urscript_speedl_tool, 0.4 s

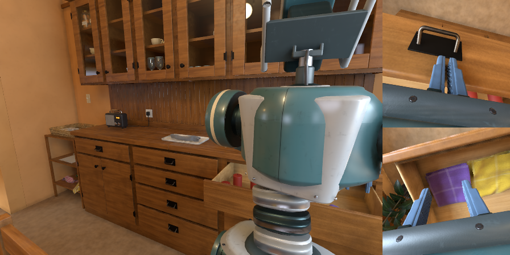R 625 402 739, 0 100 0, -87 0 49, 50. L 351 492 802, 17 94 29, -87 0 50, 6. Base. Camera 599, -1 20 98, 100 3 0

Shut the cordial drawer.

speedl(in_tool([0.000, 0.000, 0.000, 0.00, 0.00, 0.00]), a=5) # right
rq_move(139) # right
speedl(in_tool([-0.034, -0.001, 0.014, 0.00, -0.07, 0.00]), a=5) # left
rq_move(236) # left
set_base([0.000, 0.000, 0.000])
